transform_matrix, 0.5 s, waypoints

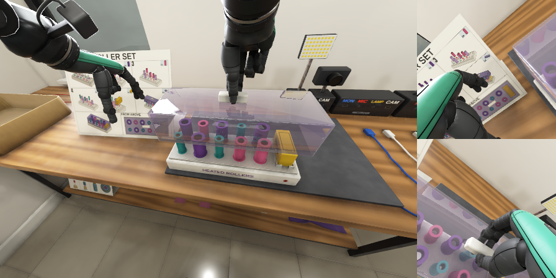R 508 24 224, 1 -1 -100, 100 -2 1, 13, tips 15 33 125, 24 60 126, 6 61 125, -10 42 56, -22 41 51. L 503 292 188, 1 1 -100, -100 1 -1, 96, tips 15 8 124, 24 -103 125, 6 -103 125, -10 -40 66, -21 -39 60. Base. Camera 231 18 357, 70 17 -69, 18 -98 -6
right matrix: 0.024 1.000 0.006 0.508 1.000 -0.024 -0.006 0.024 -0.006 0.006 -1.000 0.224; gripper: 0.013; thumb: 0.015 0.033 0.125; index: 0.024 0.060 0.126; middle: 0.006 0.061 0.125; ring: -0.010 0.042 0.056; little: -0.022 0.041 0.051
left matrix: -0.013 -1.000 0.010 0.503 -1.000 0.013 0.005 0.292 -0.005 -0.010 -1.000 0.188; gripper: 0.096; thumb: 0.015 0.008 0.124; index: 0.024 -0.103 0.125; middle: 0.006 -0.103 0.125; ring: -0.010 -0.040 0.066; little: -0.021 -0.039 0.060
base: 0.000 0.000 0.000

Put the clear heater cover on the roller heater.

right matrix: 0.023 1.000 0.003 0.508 1.000 -0.023 -0.005 0.025 -0.004 0.004 -1.000 0.175; gripper: 0.000; thumb: 0.018 0.055 0.117; index: 0.022 0.049 0.122; middle: 0.006 0.051 0.121; little: -0.021 0.041 0.051
left matrix: -0.020 -1.000 0.003 0.503 -1.000 0.020 -0.001 0.293 0.001 -0.003 -1.000 0.187; thumb: 0.015 0.009 0.124; index: 0.024 -0.102 0.125; ring: -0.010 -0.040 0.065
